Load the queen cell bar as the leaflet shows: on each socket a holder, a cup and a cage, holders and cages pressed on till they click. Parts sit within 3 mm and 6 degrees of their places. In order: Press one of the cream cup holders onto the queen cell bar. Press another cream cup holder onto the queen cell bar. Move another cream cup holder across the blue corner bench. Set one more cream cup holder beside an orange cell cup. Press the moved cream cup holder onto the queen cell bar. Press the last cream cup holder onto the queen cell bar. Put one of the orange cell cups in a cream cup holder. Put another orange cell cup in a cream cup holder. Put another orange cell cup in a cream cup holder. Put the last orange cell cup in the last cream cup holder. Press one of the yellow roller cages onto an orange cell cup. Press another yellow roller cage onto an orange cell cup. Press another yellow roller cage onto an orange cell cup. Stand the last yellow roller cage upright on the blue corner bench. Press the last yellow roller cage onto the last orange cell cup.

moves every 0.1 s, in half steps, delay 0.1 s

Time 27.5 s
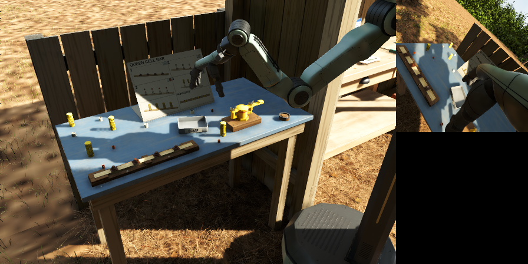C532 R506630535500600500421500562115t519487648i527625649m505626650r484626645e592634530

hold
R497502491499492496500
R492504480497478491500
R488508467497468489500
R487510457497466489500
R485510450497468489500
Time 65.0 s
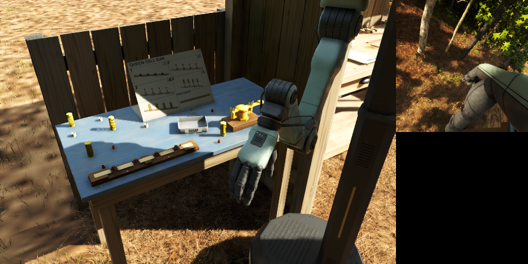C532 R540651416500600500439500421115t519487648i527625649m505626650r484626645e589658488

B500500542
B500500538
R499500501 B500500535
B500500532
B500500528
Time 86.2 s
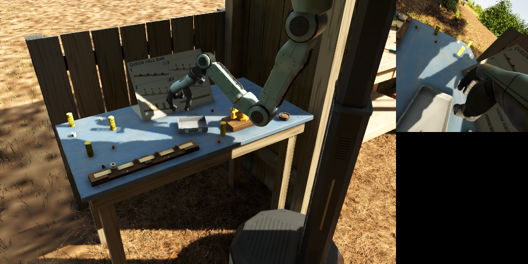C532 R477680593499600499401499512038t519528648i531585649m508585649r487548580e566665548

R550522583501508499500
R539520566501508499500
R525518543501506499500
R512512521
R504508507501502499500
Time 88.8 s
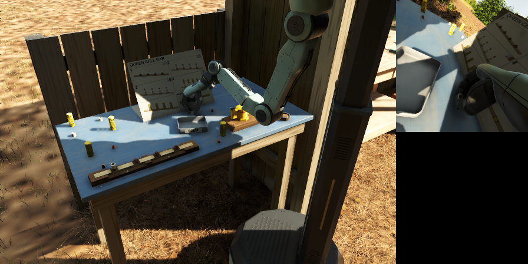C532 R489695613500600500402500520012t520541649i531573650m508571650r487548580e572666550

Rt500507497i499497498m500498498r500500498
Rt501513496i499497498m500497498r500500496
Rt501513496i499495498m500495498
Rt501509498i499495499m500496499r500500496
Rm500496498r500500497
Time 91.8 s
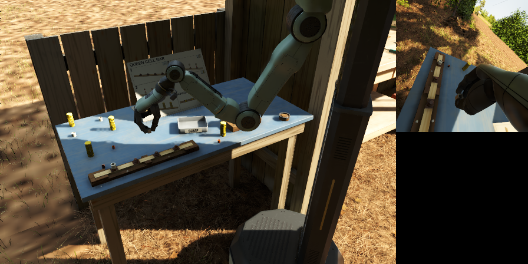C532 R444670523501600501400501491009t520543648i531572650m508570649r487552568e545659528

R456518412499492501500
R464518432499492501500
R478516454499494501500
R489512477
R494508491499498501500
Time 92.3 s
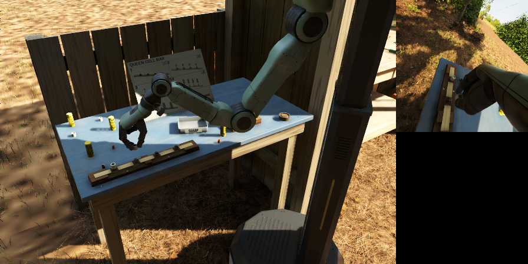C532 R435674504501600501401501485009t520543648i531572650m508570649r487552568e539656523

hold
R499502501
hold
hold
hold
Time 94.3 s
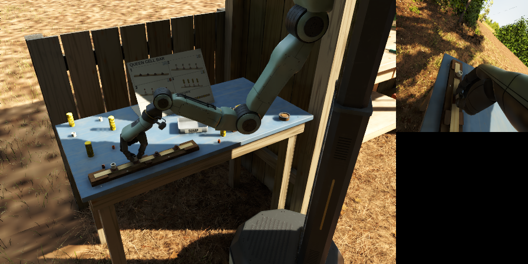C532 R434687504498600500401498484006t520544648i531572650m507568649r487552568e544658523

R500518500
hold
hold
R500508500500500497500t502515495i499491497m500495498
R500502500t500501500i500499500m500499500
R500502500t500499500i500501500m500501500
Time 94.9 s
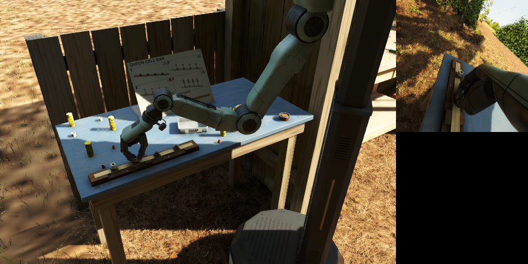C532 R434687504499600500401499484006t520544648i531571650m507567649r487552568e544658523

hold
Rt500500499i499501500m500501500
Rm500501500
Rt500495500i500505500m500506500r500500501
Rt500491500i500508499m501511500r500498505
R500500500t500491501i500509500m501512501r500499506
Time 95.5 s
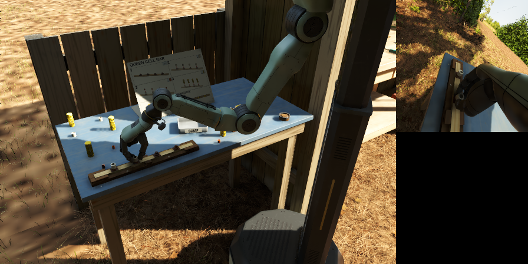C532 R434688504500600500401500484013t520540648i530575650m506570649r487552568e544658523

R500480500t500496501i500504500m501506501r500499506
R500458500i500499501m501500501r500499506
R500442500i500497500r500498505
R500436500r500499504
R500454500
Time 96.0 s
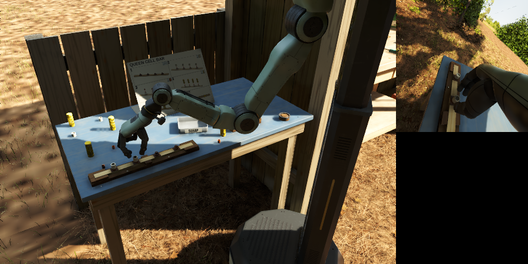C532 R434680504499600500401499484028t520533649i530580650m508579650r487549577e542657523

R500480500r500500501
hold
hold
hold
Rt500498500i500504501m500499499
Rt499486502i498517503m499486489
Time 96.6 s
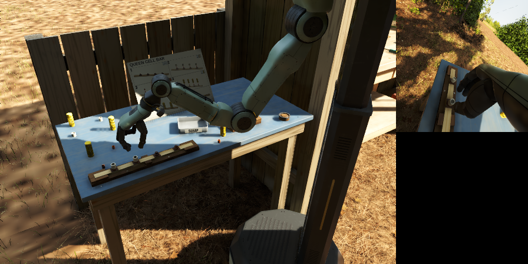C532 R434674504500600500401500484027t520533649i530579650m508579650r487549579e540656523

Rt499470502i496532502m498477469
Rt500460499i493537498m499478453
Rt501467497i494528496m500487457
Ri497515496m501497476
Ri495506498m501500487
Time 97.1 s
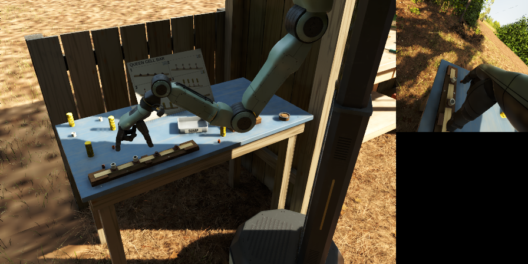C532 R434674504500600500401500484079t520489648i523623649m507552596r487549579e540656523

Rm501500494
Rm501500495
Ri500499500
Rm500500499
hold
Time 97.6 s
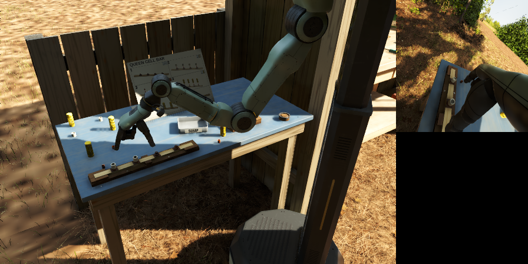C532 R434674504500600500401500484082t520487647i520625648m508553589r487549579e540656523

hold
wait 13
R493484513t500507501i500491502
R484466527500502500500t500511501i500487502
R474464548494510500500t499513501i499485501
R465472564487520498500t499511500i499488500
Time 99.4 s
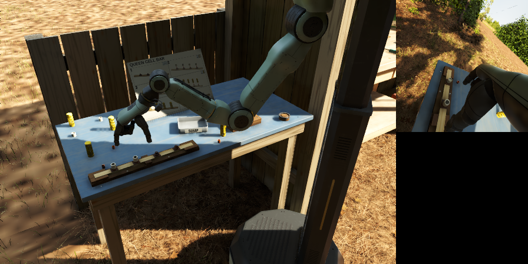C532 R432669508500600499401499485069t520496649i520614650m508553589r487549579e537654524

R461480574484528498500t500511500i500490500
R458484577484530501500t500511500i500490500
R458490577483530503500t500511500i500489500
R461492577483532503500t500511500i500489500
R461492577484532504500t500510500i500489500
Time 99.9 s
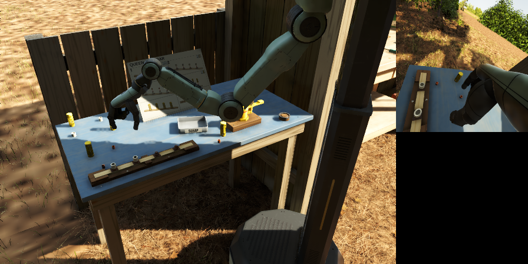C532 R421665528498599484401500512043t519512649i519597650m508553589r487549579e529649532

R461494577486530505500t500510500i500489500
R461494577484530507500t500510500i501489500
R462494576486532508500t500510500i500495500
R462494576487532510500t501500500i500499500
R461494574487532510500t501506498i501491498m500500499r500500499
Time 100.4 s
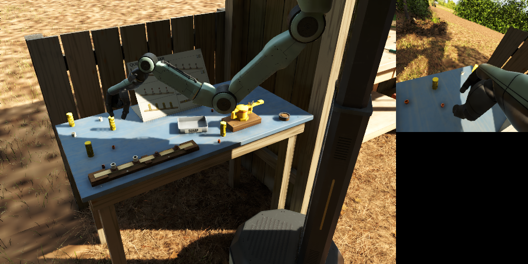C532 R409663549486595471409499541021t519527649i520583650m508553589r487549579e525645541

R461496574487532510500t500500499i500498500m500500501r500500501
R461496574489532511500t500504500
R463496574487532513500t499499501i499503501m500500501r500500501
R463494574488532514500t501511498i502488497m500500498r500500498
R462496573490530513500t499500500i499500500m500500499r500500499
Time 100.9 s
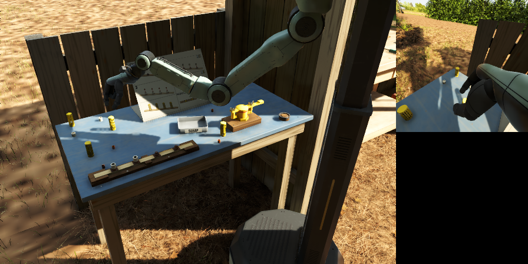C532 R398661569468588466425499566018t520529648i520581650m508552590r487549580e521639549

R462494573491532514500t500502500i500499500
R461496571493532515500t499496501i499507501m500500501r500500501
R461496571493532515500
R462496570493532515500
R465496567494532517500
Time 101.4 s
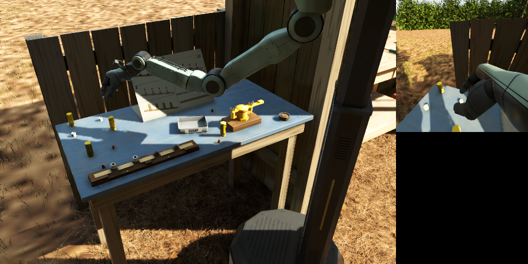C532 R386659590447579470448498585016t519531648i520580650m508552589r487549580e516632555

R469496555496530515500
R478498538497526514500
R490498518498516510500
hold
hold
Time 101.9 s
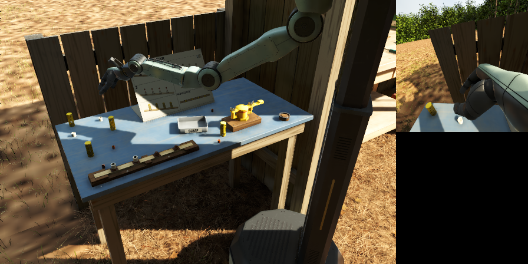C532 R380658602433571479467497594017t519531648i520581650m508552589r487549580e512626557

hold
R499502499
R499508499e499506499
R500520500e499520499
R500534500e500534500
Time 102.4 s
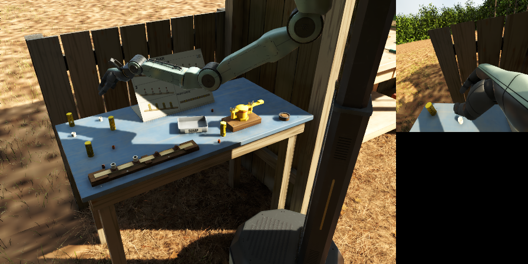C532 R380660602433571479468497595017t519531648i520581650m508552589r487549580e512626557

R500546500e500540500
R500550500e500540500
R500542500e500538500
R500536500e500538500
R500536500e500538500
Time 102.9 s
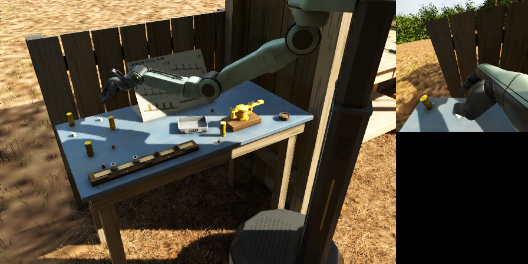C532 R380672602433571479467497595017t519531648i520581650m508552589r487549580e512637557

R500538500e500538500
R500540500e500538500
R500538500e500538500
R500536500e500538500
R500536500e500538500
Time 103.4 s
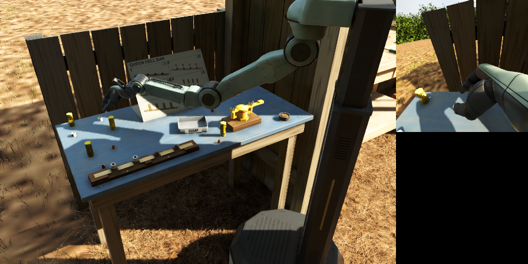C532 R380683602433572480468497595017t519531648i520581650m508552589r487549580e512647557

R500534500e500538500
R501524501e500538500
hold
R500500500
hold
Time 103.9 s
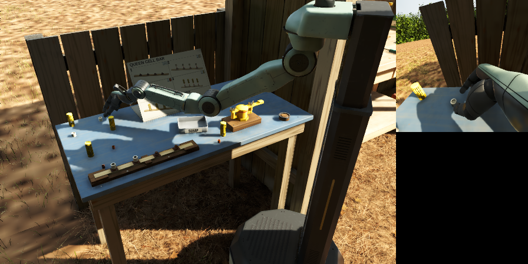C532 R380689602433571480468497595017t519531648i520581650m508552589r487549580e512657557

hold
hold
R485508496
R472514491
R472518491
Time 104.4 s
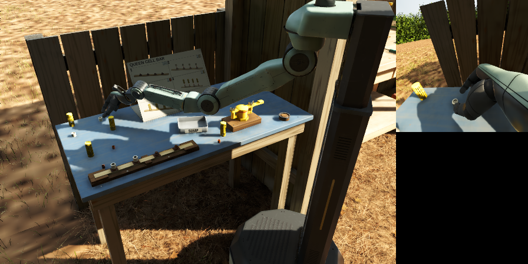C532 R377690601433571479467497594017t519531648i520581650m508552589r487549580e510655557

R479524493
R487524496
R497522497
R500516500
R500508500
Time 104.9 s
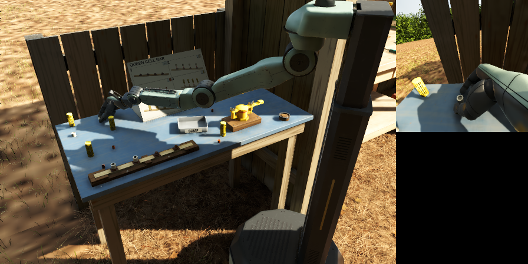C532 R373696600433571479467497594016t520531648i520581650m508552589r487549580e505646557

R500506500
Rt499500501
Rt499501501
Rt499504500i500497500
Rt499505500
Rt499506500
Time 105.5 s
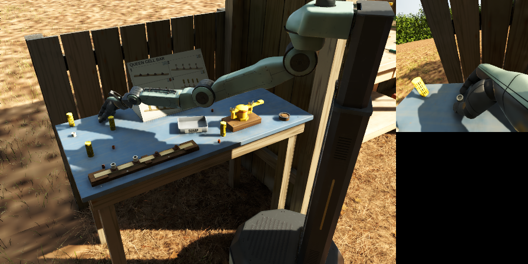C532 R373696600433571479467497594015t521532649i520580650m508552589r487549580e505645557

Ri500497501
Rt498505500
Rt498506499i500496500
Rt498506500i501494500
Rt498506500i501494500
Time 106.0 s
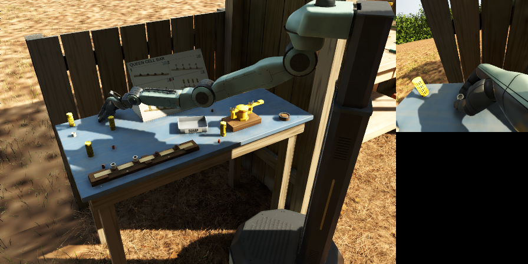C532 R373696600433571479467497594006t522539649i521575650m508552589r487549580e505645557

Rt498501499i500498499
Rt498505498i500496498m500500499r500500499
Rt499509496i501492497m500500496r500500496
Rt499511496i502491497
Rt499510497m500500496r500500496
